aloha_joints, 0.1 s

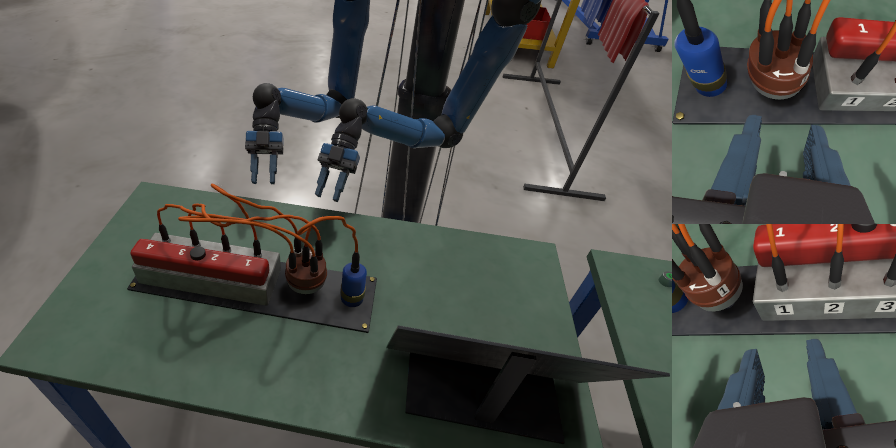R joints 21 -1 121 33 -80 -37, 545 -264 193, 72 30 -63, 38 -93 -1, 37. L joints -48 12 104 -38 -80 44, 532 -86 194, 79 3 -62, 3 -100 0, 37. Torso joints 787. Base. Camera 1337 244 930, -67 -25 -70, -38 92 3
[-0.838, 0.213, 1.819, -0.658, -1.390, 0.773, 0.39, 0.362, -0.012, 2.104, 0.573, -1.390, -0.640, 0.39, 0.787, 0.000, 0.000, 0.000]

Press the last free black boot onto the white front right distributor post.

[-0.838, 0.213, 1.819, -0.658, -1.391, 0.774, 0.39, 0.371, -0.024, 2.112, 0.586, -1.380, -0.654, 0.39, 0.787, 0.000, 0.000, 0.000]
